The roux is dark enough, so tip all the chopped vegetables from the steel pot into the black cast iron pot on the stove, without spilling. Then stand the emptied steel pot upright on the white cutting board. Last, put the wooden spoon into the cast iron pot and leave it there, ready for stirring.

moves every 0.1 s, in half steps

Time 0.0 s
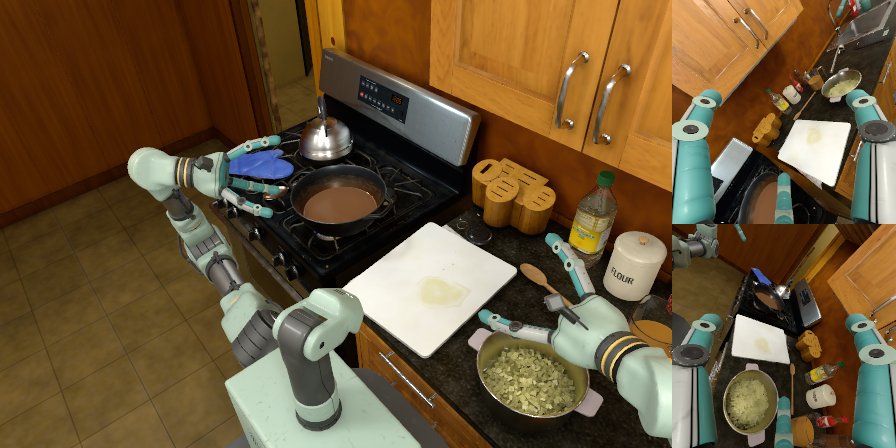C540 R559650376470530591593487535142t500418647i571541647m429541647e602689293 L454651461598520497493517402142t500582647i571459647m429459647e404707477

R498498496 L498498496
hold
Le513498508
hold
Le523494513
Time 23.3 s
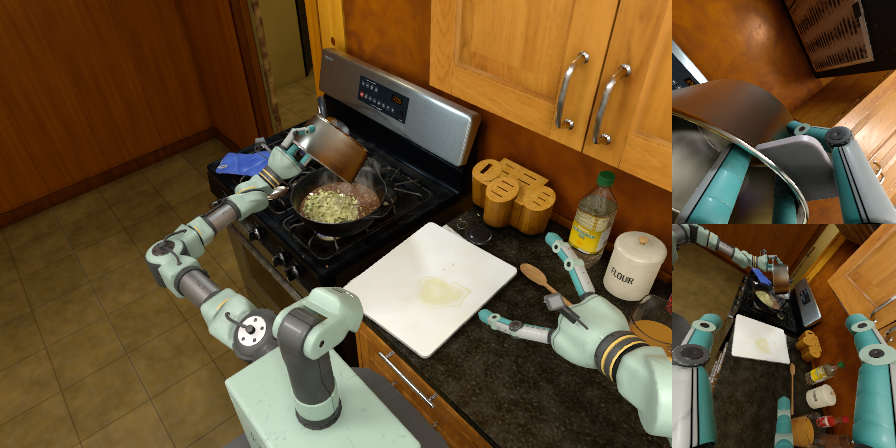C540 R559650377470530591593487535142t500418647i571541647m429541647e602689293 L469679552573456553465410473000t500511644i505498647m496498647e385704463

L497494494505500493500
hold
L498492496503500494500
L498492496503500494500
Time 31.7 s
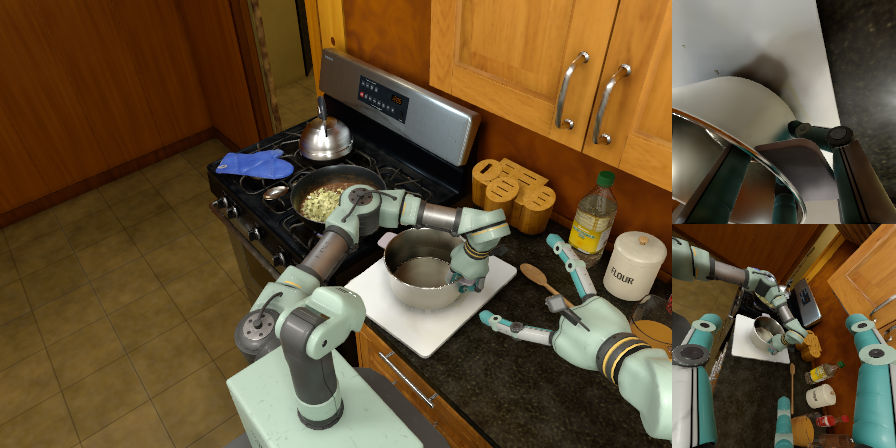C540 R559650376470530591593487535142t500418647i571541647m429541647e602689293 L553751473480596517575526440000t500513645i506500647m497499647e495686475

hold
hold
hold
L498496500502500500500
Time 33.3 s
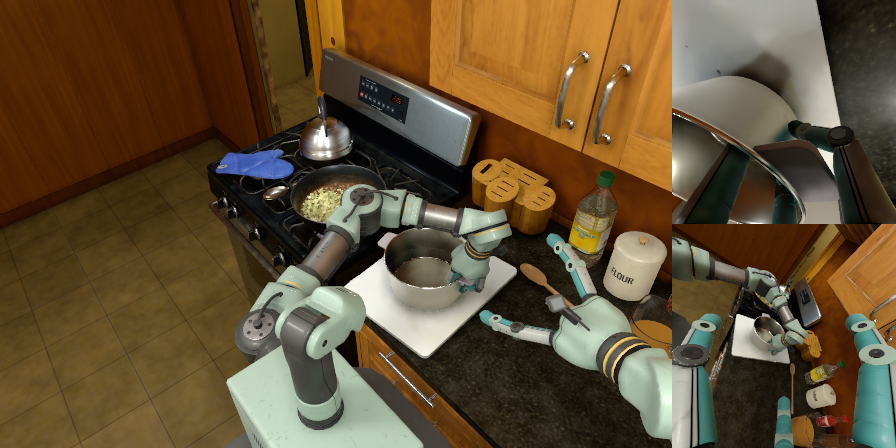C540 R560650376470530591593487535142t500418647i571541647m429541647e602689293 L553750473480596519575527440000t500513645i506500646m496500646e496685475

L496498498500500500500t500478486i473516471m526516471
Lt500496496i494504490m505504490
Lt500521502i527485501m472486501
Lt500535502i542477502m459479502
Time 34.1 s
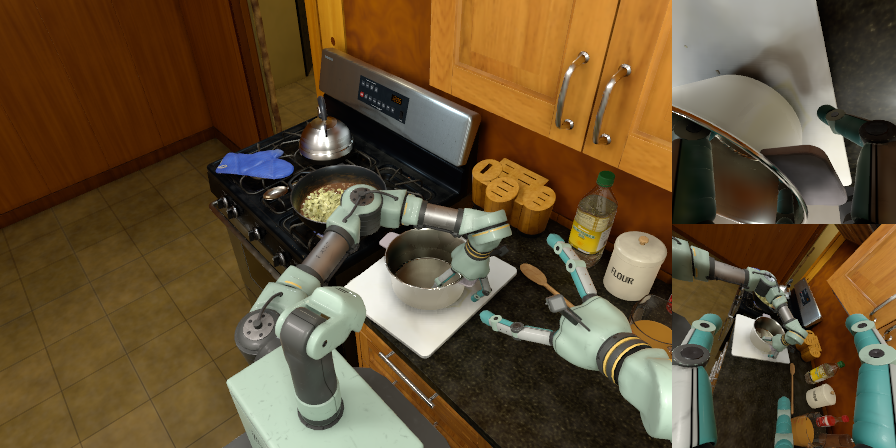C540 R560650376470530591593487535142t500418647i571541647m429541647e602689293 L553750473480596518575527440094t500550646i547476647m445470645e496685475

Li498499500m500497499
Lm508503501
Li498500500m511506502
Li498500500m510506502
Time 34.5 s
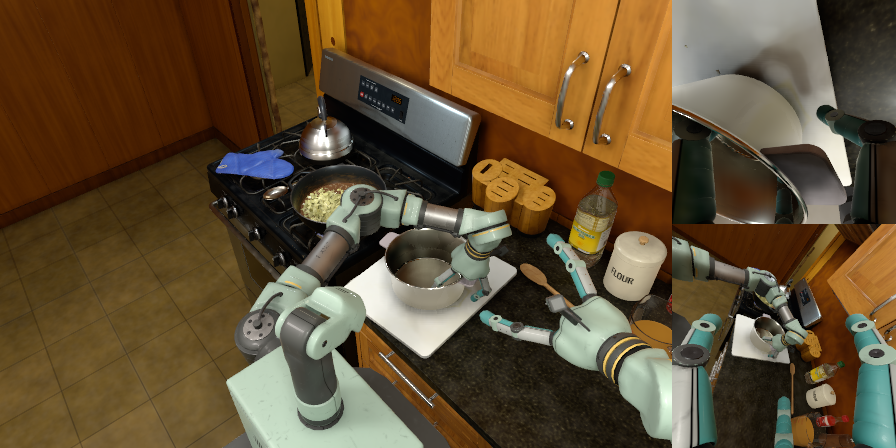C540 R560650376470530591593487535142t500418647i571541647m429541647e602689293 L553750473480596519575528440089t500549647i545475647m451472645e496685475

Lm507505502
hold
Li499500500
L498496498498500500500i499500500m502501500
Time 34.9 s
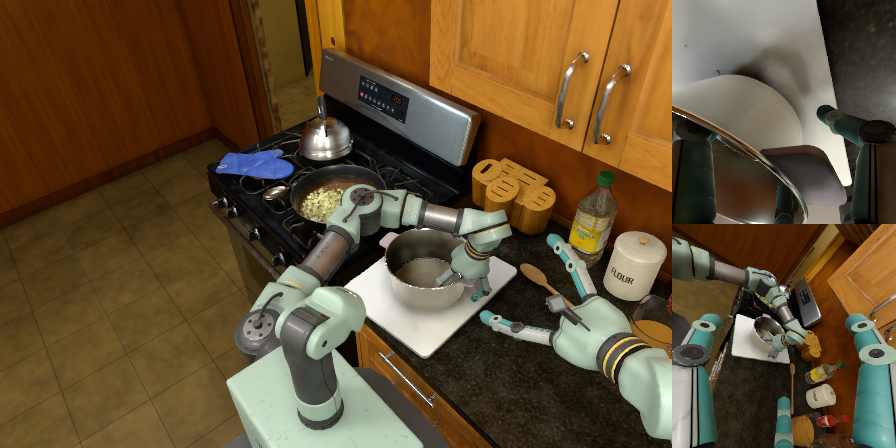C540 R560650376470530591593487535142t500418647i571541647m429541647e602689293 L553750473480596519575528440084t500549647i544475647m456475647e496685475

L498494498m501500500
L500486496496500502500i498500500m501500500
L501478494m501500500
L503470494
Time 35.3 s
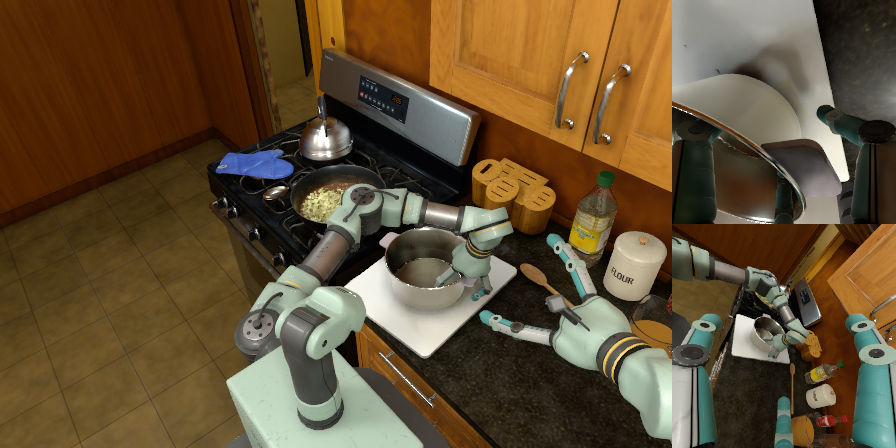C540 R560650376470530591593487535142t500418647i571541647m429541647e602689293 L554749472479596517575527439083t500549647i543475647m457475647e496685474

L505462495
L507450491
L511436489
L514422486
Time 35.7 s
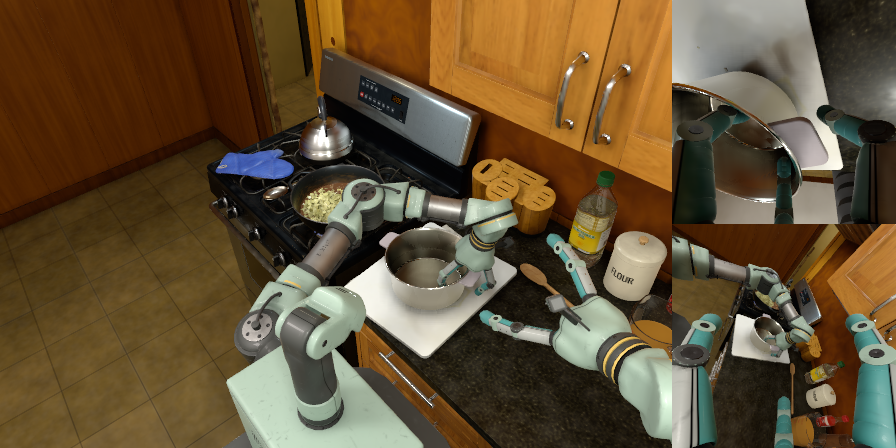C540 R560650376470530591593487535142t500418647i571541647m429541647e602689293 L555741471479596517575527439083t500549647i542475647m457475647e498680473

L522420485500496496500
L538424482501488492500
L551438480500482486500
L557454481500478484500
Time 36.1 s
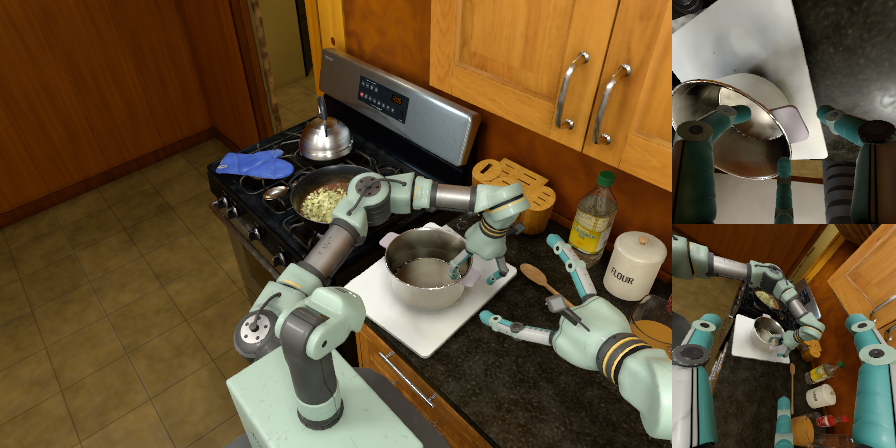C540 R560650376470530591593487535142t500418647i571541647m429541647e602689293 L561731468482597516579524444083t500549647i542475647m457475647e501674469

L550468484498480486500
L531480490499486490500
hold
hold
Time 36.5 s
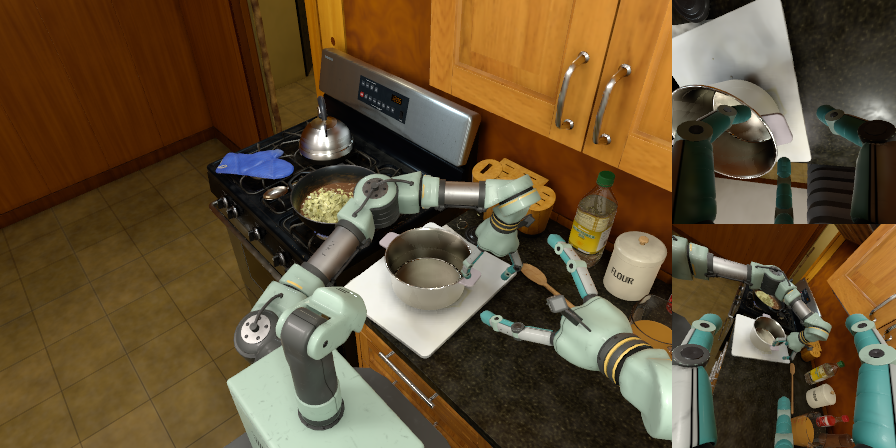C540 R560650376470530591593487535142t500418647i571541647m429541647e602689293 L567728467486598514584519450083t500549647i542475647m457475647e505673466

hold
hold
hold
hold
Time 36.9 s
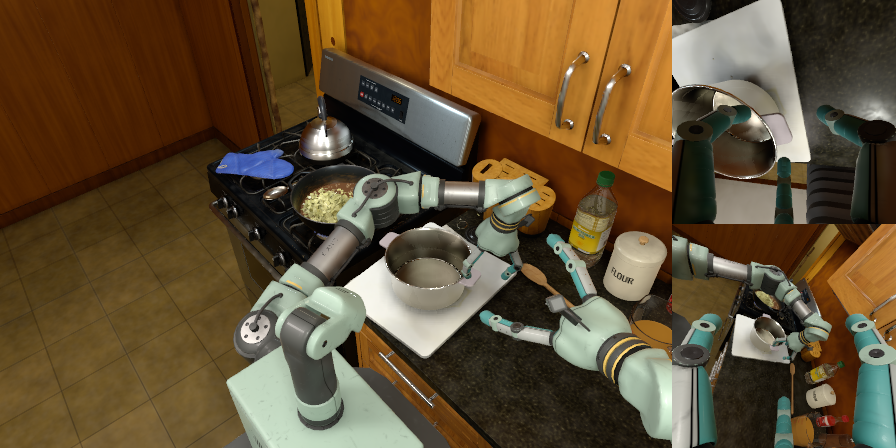C540 R560650376470530591593487535142t500418647i571541647m429541647e602689293 L567728467486598514584519450083t500549647i542475647m457475647e505673466

hold
L496500503
L493502505
hold
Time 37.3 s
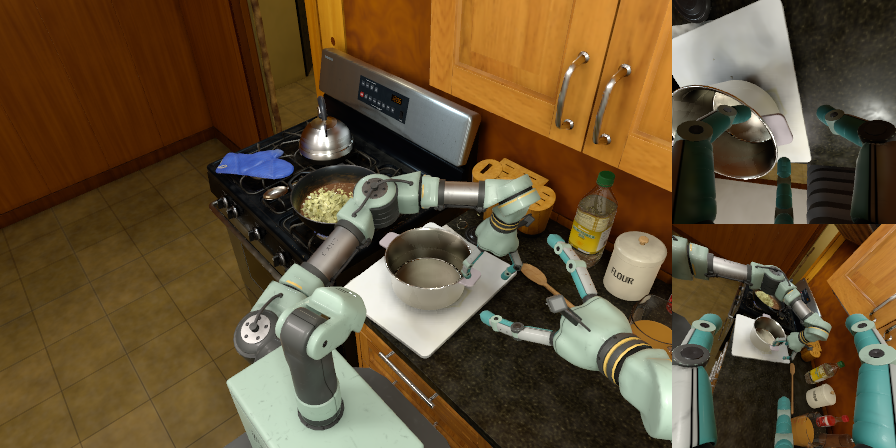C540 R560650376470530591593487535142t500418647i571541647m429541647e602689293 L567728467486598514584519450083t500549647i542475647m457475647e504673466

hold
hold
hold
hold
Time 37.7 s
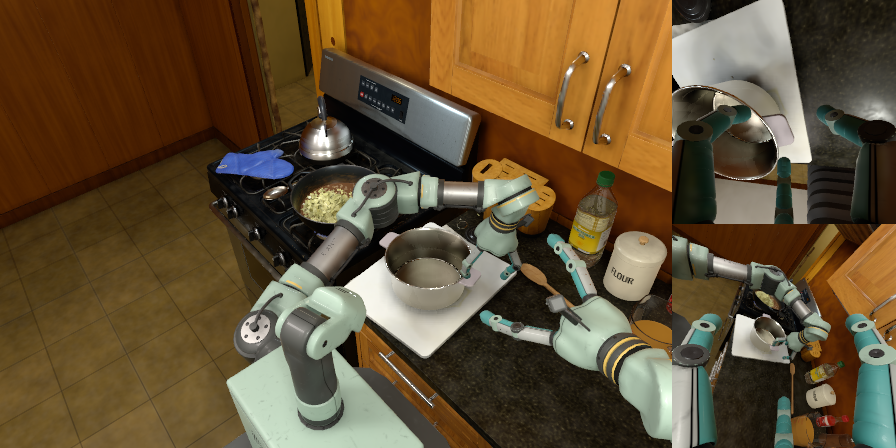C540 R560650376470530591593487535142t500418647i571541647m429541647e602689293 L567728467486598514584519450083t500549647i542475647m457475647e504673466

Lt500506501i505498501m495497501
Lt500513502i514492502m486492502
Lt500524502i523487501m477487501
Lt500527499i523487499m477486499
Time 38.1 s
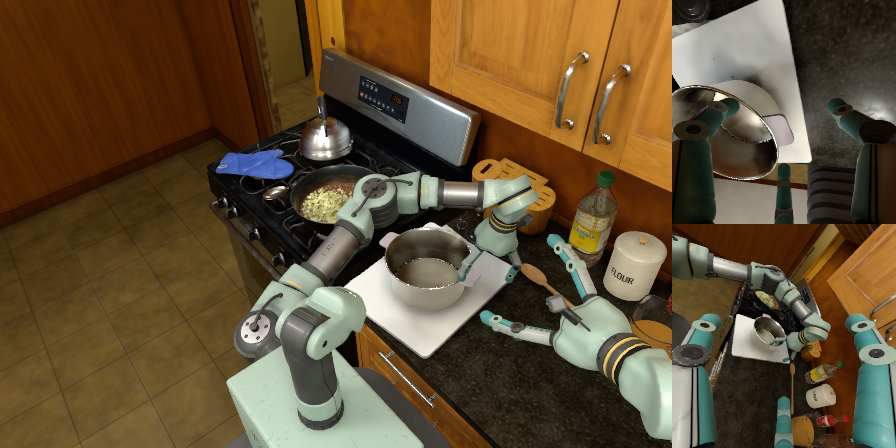C540 R560650376470530591593487535142t500418647i571541647m429541647e602689293 L567728467486598514584519450121t500568649i559466649m440466649e504673466

Lt500518498i516491498
Lt500510498
hold
hold
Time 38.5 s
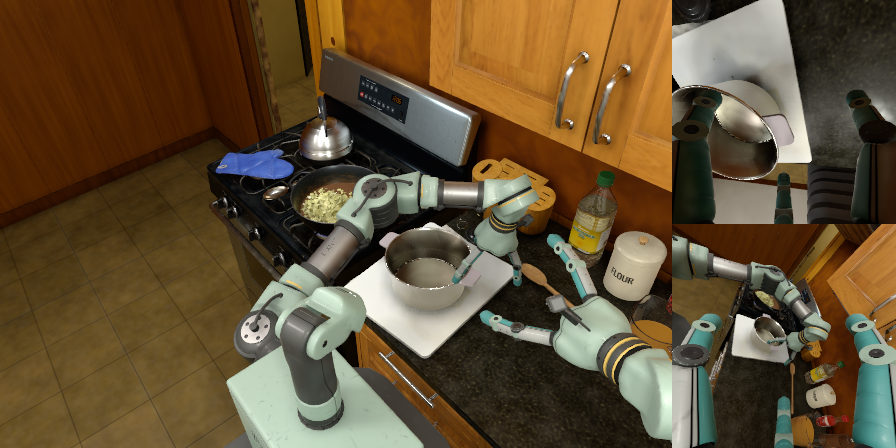C540 R560650376470530591593487535142t500418647i571541647m429541647e602689293 L567728467486598514584519450142t500582647i571459647m430459647e504673466

L502498498500496498500t500493500i496502500m504503500
L508500497498494496500t500487500i490506500m510506500
L521500494499486490500i490506500
L531502492498480486500t500491499i491505499m508505499
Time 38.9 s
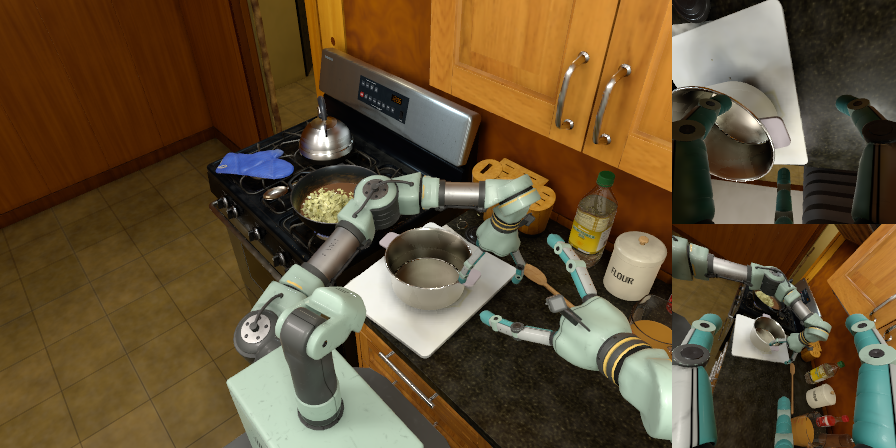C540 R560650376470530591593487535142t500418647i571541647m429541647e602689293 L569729467488598513587517453124t500570647i561465647m439465647e505674466

L546504489498472480500t500494499i491505499m508505499
L558506485497466475500t500495500i491505500m509505500
L566508484497462471500t500495500i490506500m510506500
L571508480498458469500t500494500i489506500m510506500
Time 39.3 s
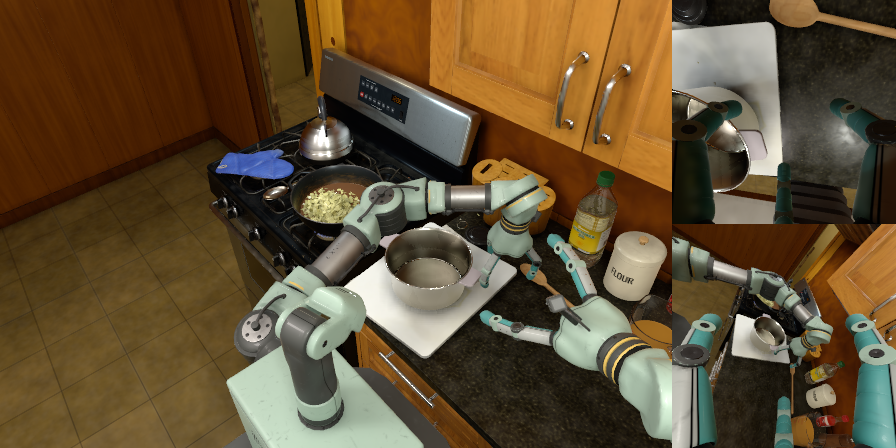C540 R560650376470530591593487535142t500418647i571541647m429541647e602689293 L578730465498599511595505469103t500563647i550471647m450471647e508677464

L573510481498456469500t500492500i490506500m510506500
L575510481498456468500t500492500i490506500m510506500e537544476
L575516483496456467500t500492500i490506495m510506496
L574522485496458467500t500492500i490506492m510506493
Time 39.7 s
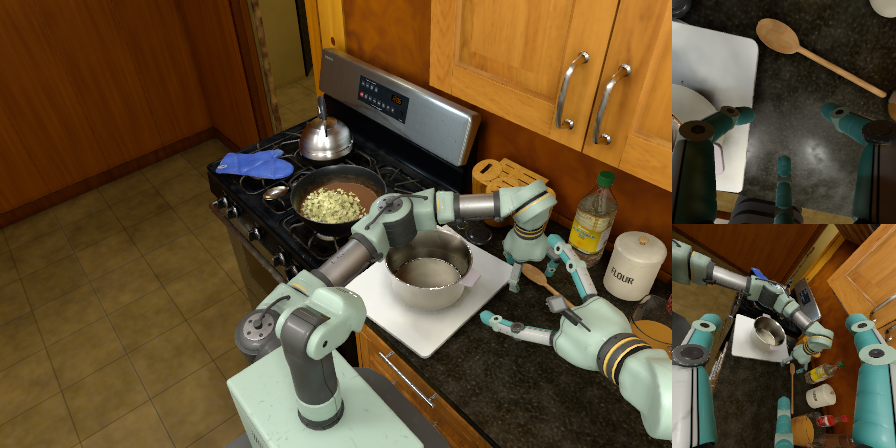C540 R560650376470530591593487535142t500418647i571541647m429541647e602689293 L590732462512599510599489491077t500553647i537479644m462478645e513683461

L574534489496456467500t500491500i489506488m510506489
L574544489498458469500t500490498i489506490m511506489
L575554493498456469500t500488493i496502494m509505492
L575562493498458468500t500488489i497502497m503502496
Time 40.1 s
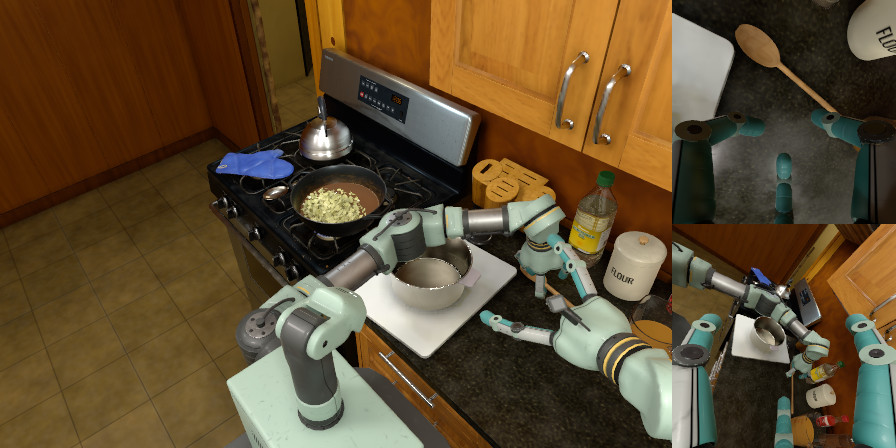C540 R560650376471530591593487535142t500418647i571541647m429541647e602689293 L602739460524596513596474514051t500540642i527484633m474485633e517691458

L575566495498458468500t500488488i498501499m502501499
L571568495498458469500t500490494i497502499m503501499
L565562496497462471500t500492500i489506495m511506495
L555552497499468476500t500503502i499501500m501500500
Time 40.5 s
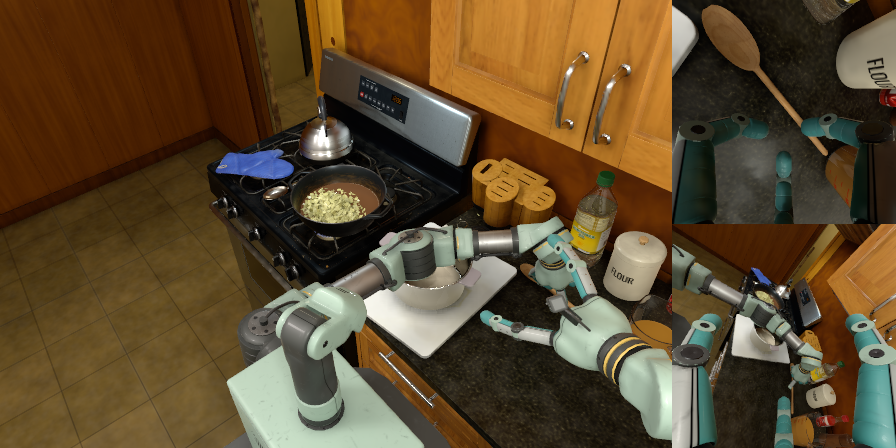C540 R560650376470530591593487535142t500418647i571541647m429541647e602689293 L614749460535592518586461534034t500528635i521488631m480488630e522700452

L541538497498476482500t500502498m498499501
L526524499500484486500t500501497
L512514499t500497497
Lt500496499i493504497m507504497
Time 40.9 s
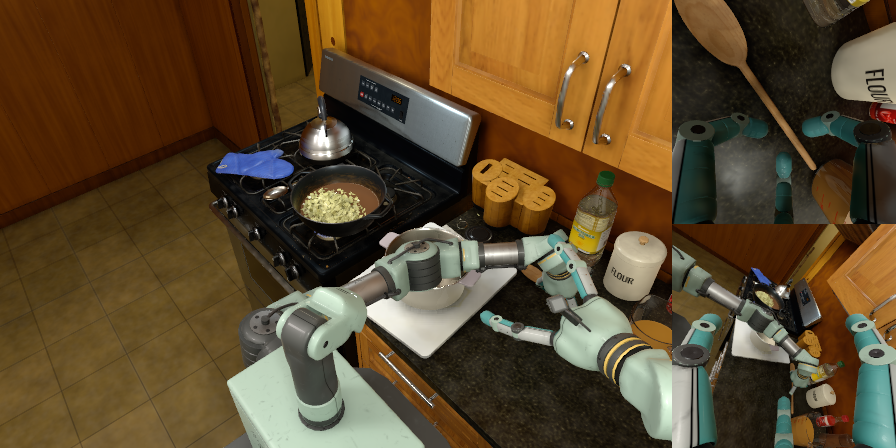C540 R560650376470530591593487535142t500418647i571541647m429541647e602689293 L619753460540589521579455541040t500529633i524487632m476486632e524705448

L498500500500498498500t500499500i500499500m499500500
Lt500499500
hold
Lm498499501
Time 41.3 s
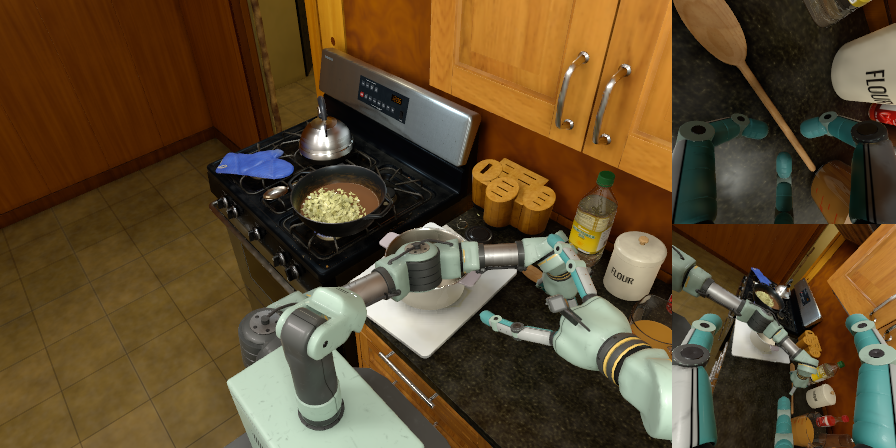C540 R560650376470530591593487535142t500418647i571541647m429541647e602689293 L619753460540589521579455542039t500528633i523486632m476486632e524705448

hold
hold
hold
L494496499
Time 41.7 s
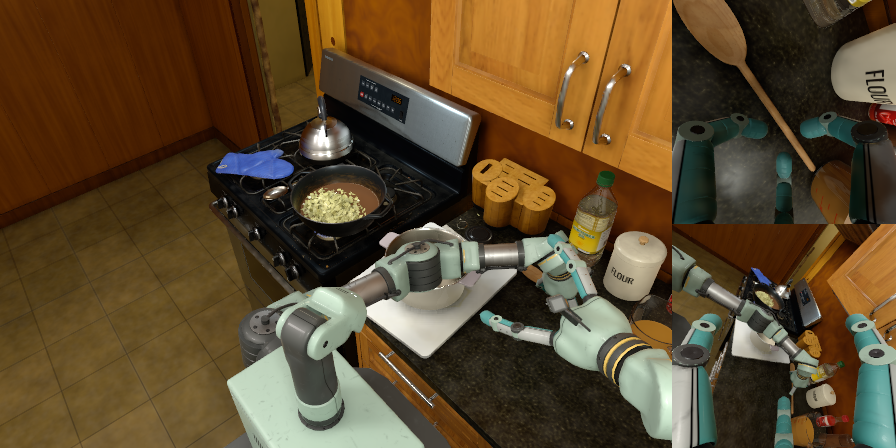C540 R560650376470530591593487535142t500418647i571541647m429541647e602689293 L619753460540589521579455542039t500528632i524486632m476486633e525705448

hold
hold
hold
L498506502
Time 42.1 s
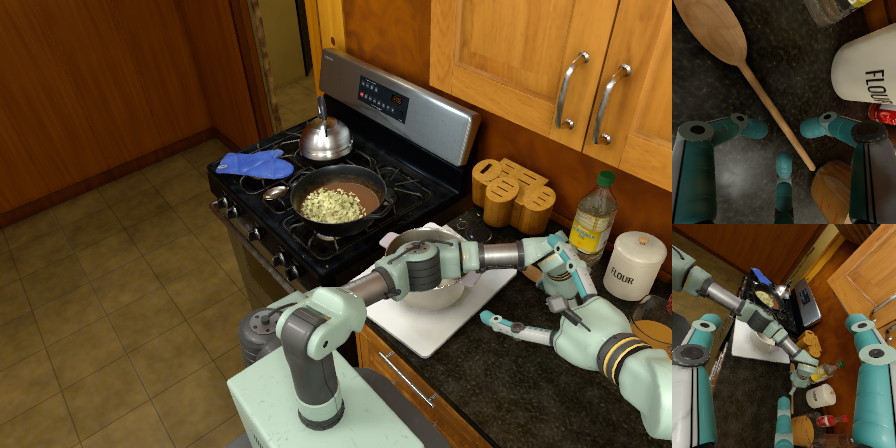C540 R560650376470530591593487535142t500418647i571541647m429541647e602689293 L619753460540589521579455542039t500528632i524486632m476486633e524705448

L500518504
L503534506
L505546507
L505548507
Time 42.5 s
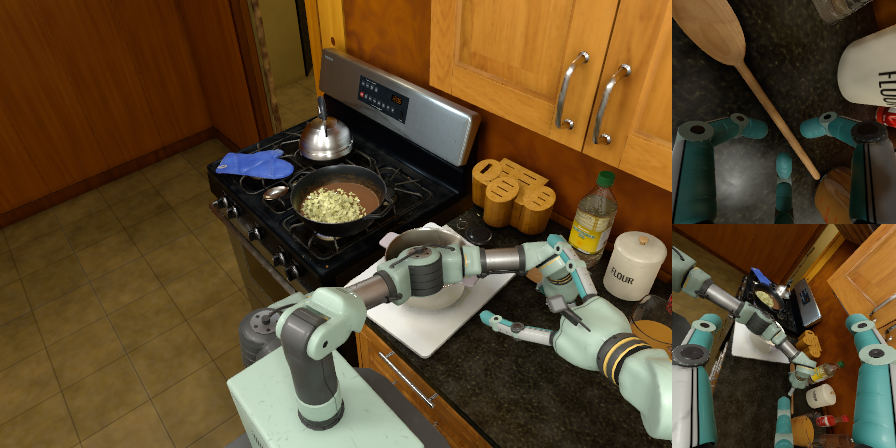C540 R560650376470530591593487535142t500418647i571541647m429541647e602689293 L620758461540589521579455542039t500528632i524486632m476486633e525707446

L502544504
L498532502
L496522500
hold
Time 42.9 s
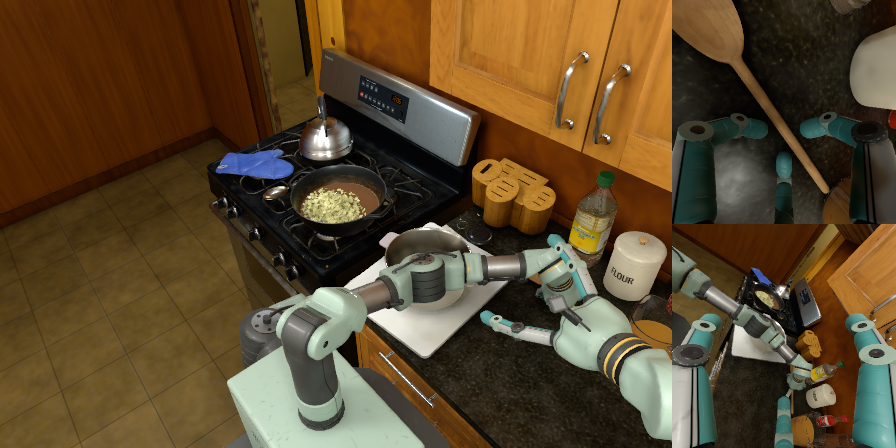C540 R560650376470530591593487535142t500418647i571541647m429541647e602689293 L621764461540589521579455542039t500528632i524486632m476486633e526710444

Lt500495500i497502500m504502500
L494502499i496503500
L494504499t500495500m504502500
L496504500t500497500i496502500m504502500
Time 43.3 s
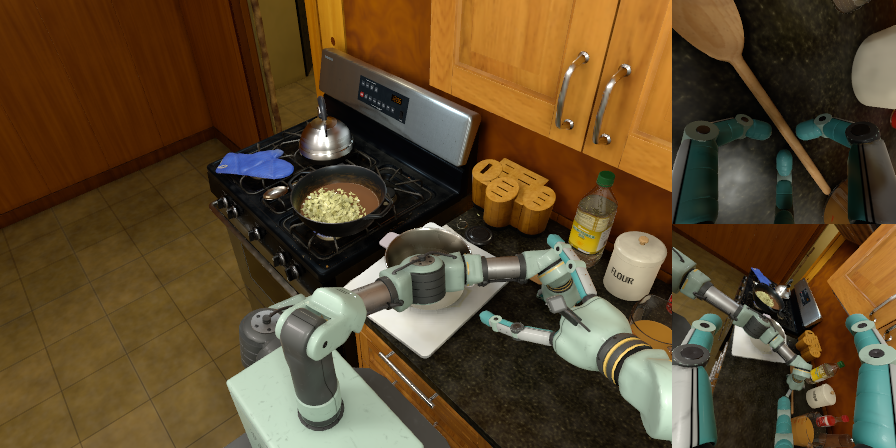C540 R560650376470530591593487535142t500418647i571541647m429541647e602689293 L621764461540589521579455542030t500522632i520489632m479489632e526711443

L496506502t500497500i496502500m504502500
L496506502i496502501m504501501
L494508501t500497500m504501501
L494508499t500497500i497501501m504501501
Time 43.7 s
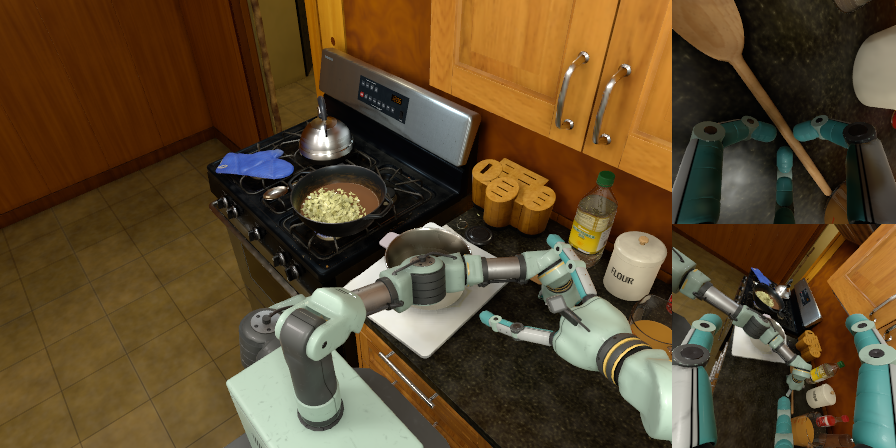C540 R559650376470530591593487535142t500418647i571541647m429541647e602689293 L621765461540589521579455542021t500519633i516492632m484492632e527711443

L494510499t500496500i496501501m504501501
L492508497500504502500t500496500i496501501m504501501
L489508495497508506500t500496500m503501501
L481508490495516509500t500501500i496501501m504501501
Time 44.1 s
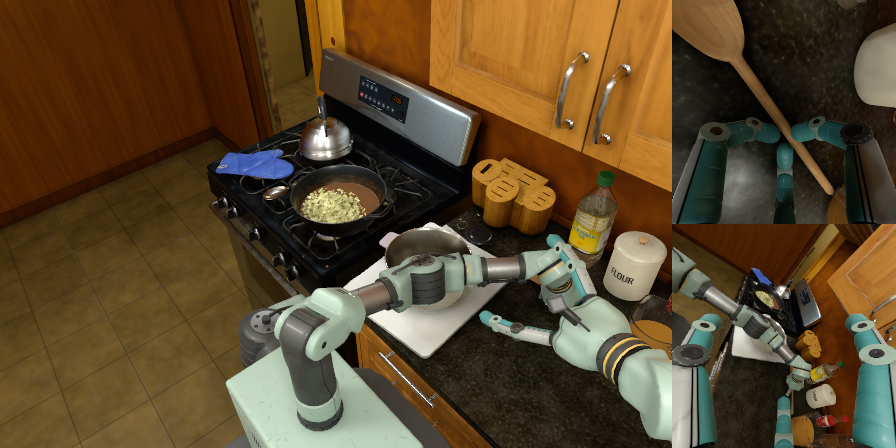C540 R560650376470530591593487535142t500418647i571541647m429541647e602689293 L621765461540590520580455540014t500518634i513494632m488494632e526711443

L474508483492522513500t500500499i496501501m504501501
L465508476492530519500i496501501m504501501
L457508471491536521500i496501501m504501501
L453508468491538525500t500498500i496501501m504501501
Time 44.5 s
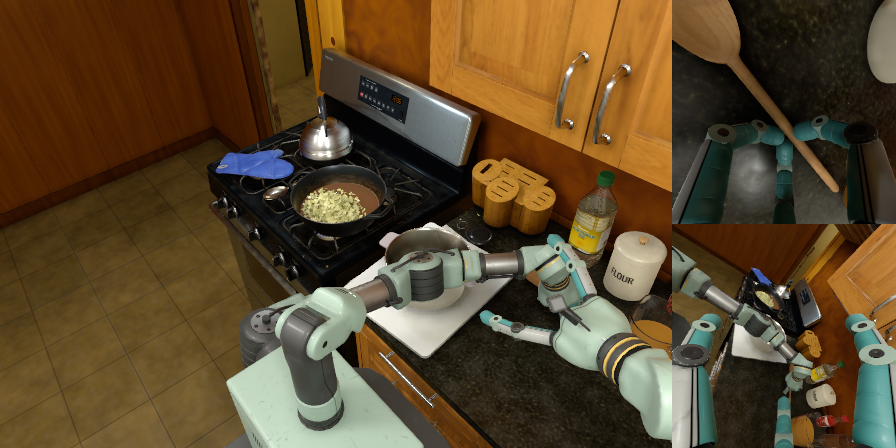C540 R560650376470530591593487535142t500418647i571541647m429541647e602689293 L616765458534593512589464529008t500520633i508496632m493497632e526710445

L453508468493540525500i496502500m504501500
L455508468493538525500t500496498i498500499m502500499
L459508471495534524500t500492495i492503494m507503494
L467508476496528520500t500488493i487505489m512506489
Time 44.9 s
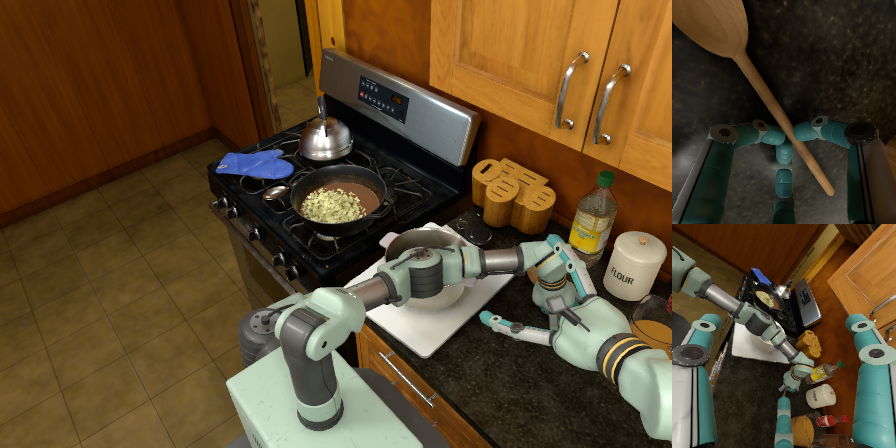C540 R560650376470530591593487535142t500418647i571541647m429541647e602689293 L610766453524597503596476512006t500520632i507497632m495497632e526708445

L474508483498520514500t500487493i486507488m513507488
L481506488499514510500i487507489
hold
L491500495
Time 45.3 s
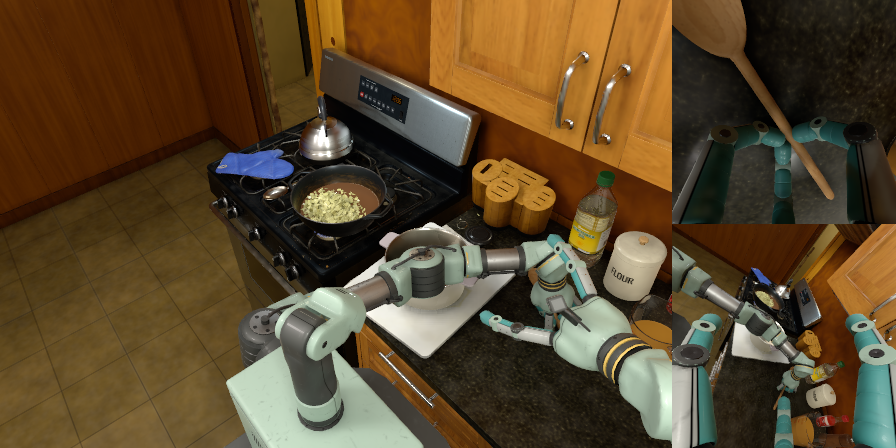C540 R560650376470530591593487535142t500418647i571541647m429541647e602689293 L608766452519598501598481505005t500518631i506496631m495496631e526707445

L493494495
L493478495
L491462495
L487438492
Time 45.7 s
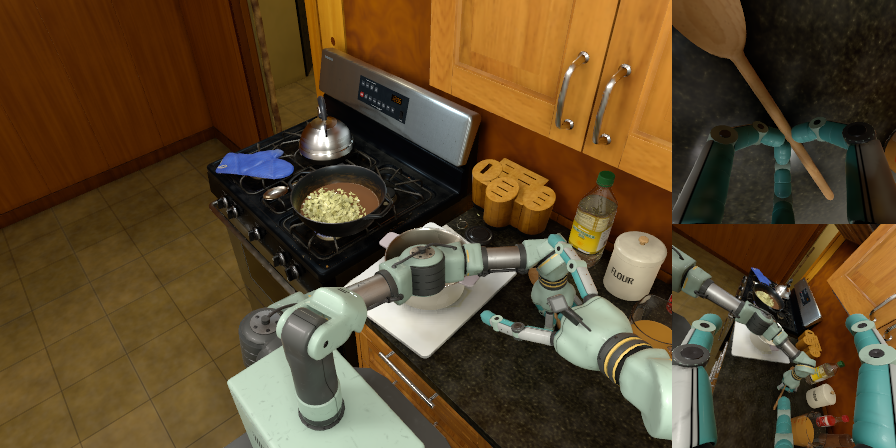C540 R560650376470530591593487535142t500418647i571541647m429541647e602689293 L608763451519598501598481505005t500518632i506496632m495495632e526705445

L481424490
L481428490
L481440492
L487462494
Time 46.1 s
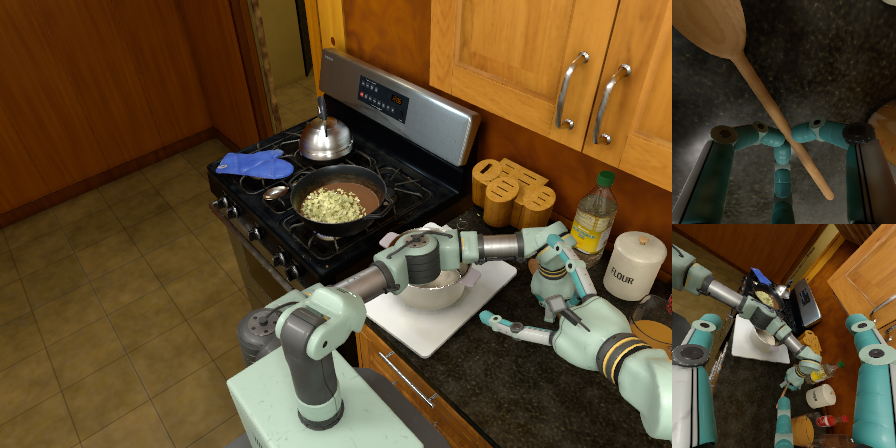C540 R559650376470530591593487535142t500418647i571541647m429541647e602689293 L606753450519598501598481505005t500518632i506496632m495495632e524700449

L490478497
hold
hold
hold
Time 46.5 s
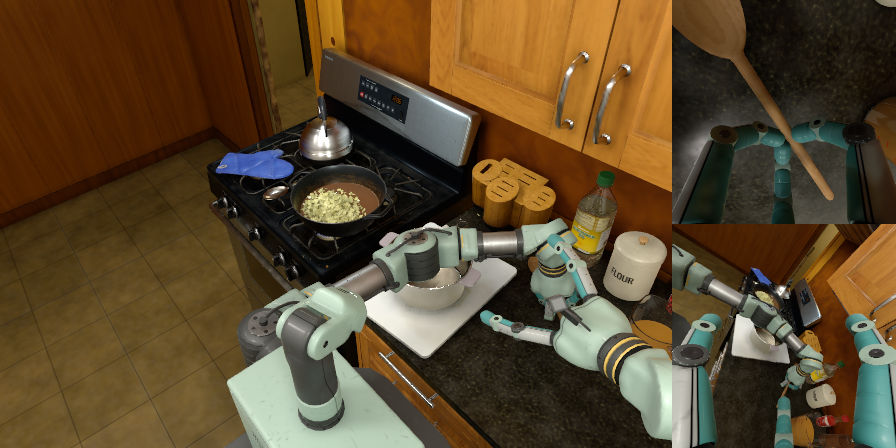C540 R560650376470530591593487535142t500418647i571541647m429541647e602689293 L606752450519598501598481505005t500518632i506496632m495495632e524699450

hold
L492486499
L486474500
L474448501
